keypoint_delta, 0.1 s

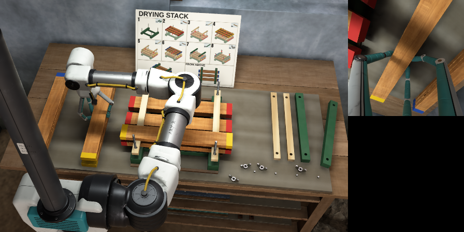R -320 1246 924, 0 100 0, -100 0 9, 46, tips 0 -46 199, 15 15 196, -14 15 196. Base. Camera 1302, -1 81 59, 100 1 0

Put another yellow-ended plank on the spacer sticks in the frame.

R505451499485500507514500492t500540491i500473495m501473495
